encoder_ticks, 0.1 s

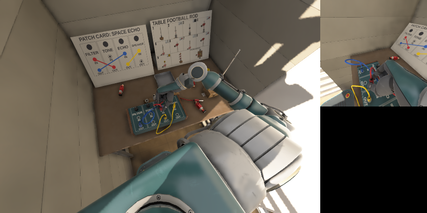R joints -16 53 9 127 93 -73 -5, 317 -164 903, -37 43 -83, 77 64 -1, 1, tips 17 36 124, 16 60 126, 7 45 62, -10 43 55, -22 42 51. Torso joints 696. Head -30 63. Camera 106 -36 1397, 39 -22 -89, -50 -87 0
1867,2646,2149,3496,3108,1216,1994,1,17,36,124,16,60,126,7,45,62,-10,43,55,-22,42,51,696,1708,2764

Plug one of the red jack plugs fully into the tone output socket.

1881,2604,2075,3481,3075,1245,2009,0,18,53,118,19,42,120,7,45,62,-11,42,56,-22,41,51,696,1708,2764
